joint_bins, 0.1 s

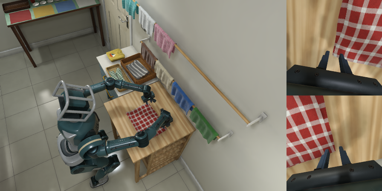R joints 98 21 -121 54 109 -66 -61, 642 -213 41, 15 -1 -99, 99 -1 15, 31. L joints 87 4 -94 44 84 -78 -50, 638 56 45, 17 0 -99, -99 2 -17, 32. Torso joints 298. Base. Camera 66 -754 1510, 31 50 -81, 87 -49 3

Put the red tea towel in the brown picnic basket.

131 127 127 130 128 124 142 77 129 130 130 129 129 127 115 78 128 128 128 128
